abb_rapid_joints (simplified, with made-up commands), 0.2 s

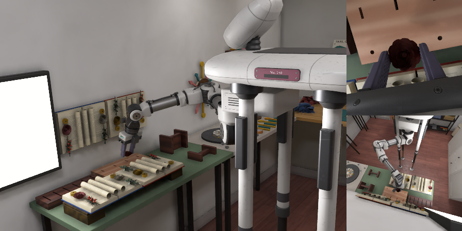R joints 46 103 -99 102 84 -68 -121, 825 39 120, 35 0 -94, 0 -100 0, 46. Torso joints 549. Base. Camera -456 1153 723, 64 -73 -25, -76 -65 -5
MoveAbsJ [45.7,103.2,-98.7,101.7,83.8,-67.8,-121.2], v10, fine, tool0;
g_MoveTo 45.7;
Set_torso [548.9];
Set_base [0.0,0.0,0.0];

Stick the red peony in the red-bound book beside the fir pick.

MoveAbsJ [54.2,105.8,-95.8,111.3,85.2,-68.3,-120.1], v300, fine, tool0;
g_MoveTo 43.1;
Set_torso [548.0];
Set_base [0.1,0.0,0.0];
